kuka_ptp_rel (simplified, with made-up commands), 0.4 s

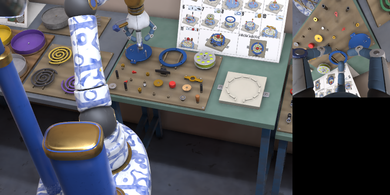R joints -14 36 -34 89 22 61 -30, 560 -84 140, 0 0 -100, 100 7 0, 41, tips 0 -35 137, 22 13 133, -22 13 133. Torso joints 512. Base. Camera -878 -301 1317, 69 11 -71, 5 -99 -10

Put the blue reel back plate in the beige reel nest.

PTP_REL {A1 0.69, A2 8.44, A3 0.25, A4 -9.63, A5 3.55, A6 2.14, A7 11.06}
GRIP(23.4)
SET_thumb({thumb_x 0.0, thumb_y 7.2, thumb_z -0.7})
SET_index({index_x -1.5, index_y -1.3, index_z 0.2})
SET_middle({middle_x 2.9, middle_y -1.5, middle_z 0.2})
